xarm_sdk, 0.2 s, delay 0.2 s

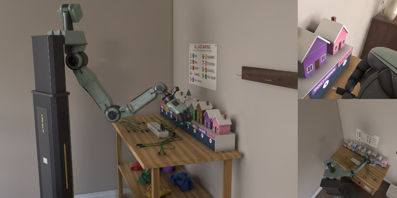R 463 -578 132, 41 -12 -90, -32 -95 -2, 0, tips 23 43 128, 25 66 130, 8 54 75, -13 52 67. Base. Camera -1096 -1793 613, 70 69 -17, 70 -71 -2
arm.set_servo_cartesian([463.1, -577.8, 132.4, -178.9, -25.4, -19.1])
arm.set_gripper_position(0)
arm.move_thumb(22.9, 42.5, 128.1)
arm.move_index(24.7, 65.7, 130.5)
arm.move_middle(8.2, 54.0, 75.3)
arm.move_ring(-13.4, 52.2, 66.9)
base.move(0.0, 0.0, 0.0)

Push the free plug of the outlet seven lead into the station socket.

arm.set_servo_cartesian([418.1, -677.9, 100.5, -180.0, -25.1, -28.7])
arm.move_thumb(25.7, 60.5, 118.1)
arm.move_index(28.8, 48.7, 119.5)
arm.move_middle(8.2, 53.2, 75.9)
arm.move_ring(-13.4, 52.2, 66.3)
